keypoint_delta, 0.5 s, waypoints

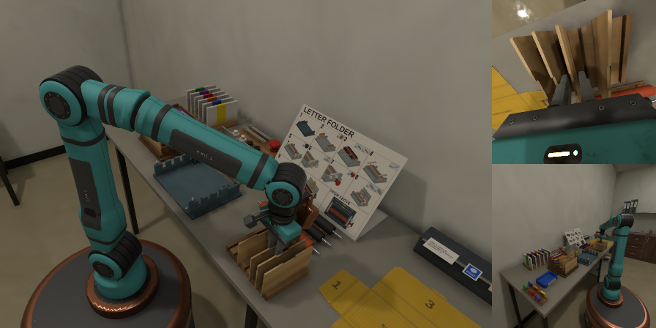R 122 708 581, 0 100 0, -58 0 82, 20. Camera 802, 4 59 80, 100 -6 0

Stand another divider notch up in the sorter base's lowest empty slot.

R501500500489500516512500484
